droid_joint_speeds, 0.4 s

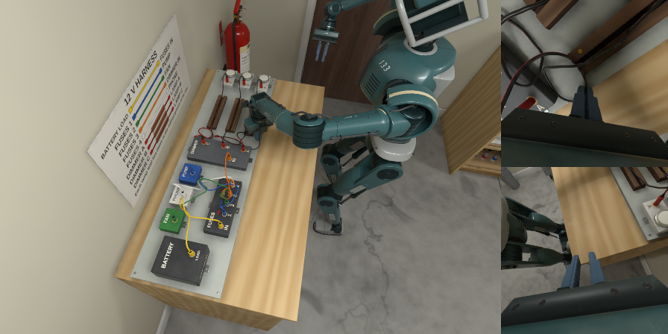R joints 57 97 -69 127 122 -59 113, 306 -275 146, 4 62 -78, 100 -9 -2, 17. L joints 96 29 -119 86 98 -64 4, 507 156 39, 0 0 -100, -76 -65 0, 3. Torso joints 441. Base. Camera 382 909 1019, 11 -52 -85, -98 -22 1

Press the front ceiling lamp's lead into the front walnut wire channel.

[0.00, 0.00, 0.00, 0.00, 0.00, 0.00, 0.00, 0.84, 0.01, 0.15, -0.08, 0.23, -0.09, 0.09, -0.62, 1.00, 0.001, 0.000, 0.000, 0.000]
